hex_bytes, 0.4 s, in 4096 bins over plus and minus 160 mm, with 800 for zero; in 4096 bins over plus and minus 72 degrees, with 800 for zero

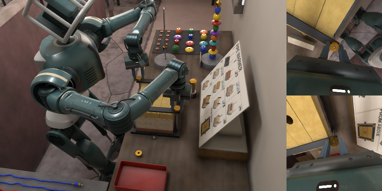R 77 795 776, 0 100 0, 96 0 -26, 27. L -91 796 1000, 1 100 -1, -99 1 -14, 28. Base. Camera 955, -6 68 73, 100 9 0

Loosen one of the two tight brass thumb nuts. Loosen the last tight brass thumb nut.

8028027FC8067FF2C7D567FF8078007FB7FA2BFD5B800800800
